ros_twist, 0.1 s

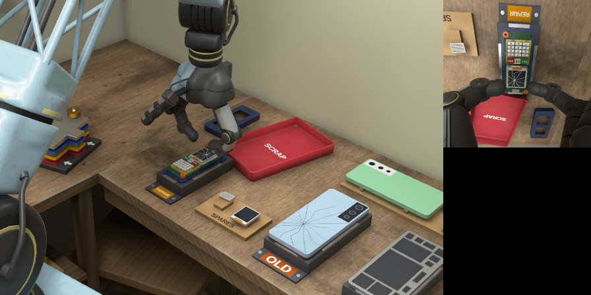R 693 149 64, 0 2 -100, 15 99 2, 32, tips 0 -29 158, 30 125 157, 0 26 160, -30 125 157. Camera -268 -545 806, 70 47 -53, 57 -82 2

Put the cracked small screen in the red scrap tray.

twist: {linear: {x: -0.001, y: 0.000, z: -0.010}, angular: {x: 0.00, y: 0.00, z: 0.00}}
gripper: {position: 0.033}
thumb: {thumb_x: 0.000, thumb_y: 0.000, thumb_z: 0.000}
index: {index_x: 0.000, index_y: 0.000, index_z: 0.000}
middle: {middle_x: 0.000, middle_y: 0.000, middle_z: 0.000}
ring: {ring_x: 0.000, ring_y: 0.000, ring_z: 0.000}
